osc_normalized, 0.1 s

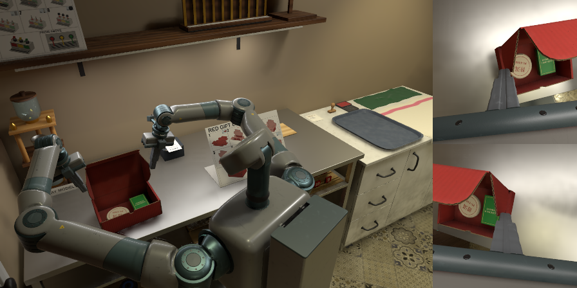R 667 -40 1060, 23 20 -95, -21 -94 -25, 0. L 743 245 1059, 10 -29 -95, -30 -92 25, 0. Base. Camera -367 561 1871, 61 -59 -52, -71 -71 -3

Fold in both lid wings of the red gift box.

[-0.005, -0.114, 0.001, 0.001, -0.001, -0.008, 1.00, 0.059, 0.101, 0.000, 0.000, 0.000, 0.000, 1.00, 0.000, 0.000, 0.000]
